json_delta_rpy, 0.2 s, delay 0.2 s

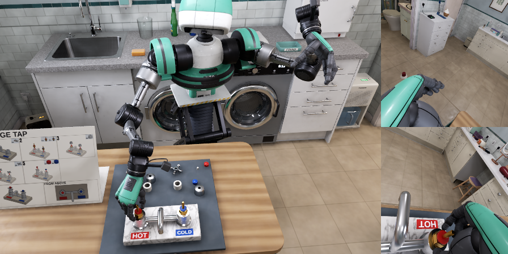R 620 -430 106, 4 6 -100, 73 -68 -1, 21, tips 14 21 124, 16 71 126, 6 44 70, -10 41 62, -21 39 57. L 525 191 481, 43 -65 -63, -72 -67 19, 96, tips 15 12 123, 21 -106 124, 4 -106 125, -13 -107 122, -28 -104 102. Base. Camera 1210 -414 923, -75 22 -63, 28 96 -1

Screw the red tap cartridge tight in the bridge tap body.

{"right": {"position": {"x": 0.5, "y": -0.1, "z": 1.4}, "rotation": {"roll": -0.2, "pitch": -0.3, "yaw": 18.6}, "grip": 0.20, "middle": {"middle_x": 0.0, "middle_y": -0.3, "middle_z": 1.3}, "ring": {"ring_x": 0.0, "ring_y": 0.1, "ring_z": 1.0}}}
